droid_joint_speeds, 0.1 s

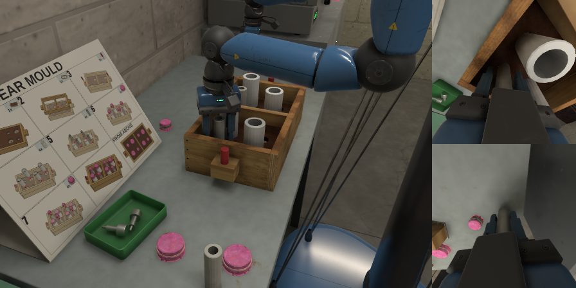R joints 31 28 47 0 -75 -39, 508 -475 48, 0 0 -100, 14 -99 0, 29. L joints -8 -6 99 0 -93 -52, 396 173 84, 0 0 -100, -86 -50 0, 47. Torso joints 828. Base. Camera 128 869 555, 30 -77 -55, -93 -37 0

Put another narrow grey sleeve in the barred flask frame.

[-0.01, -0.05, 0.16, 0.00, -0.11, 0.01, 0.72, 0.00, 0.00, 0.05, 0.00, -0.05, 0.00, 0.50, 0.000, 0.000, 0.000, 0.00]
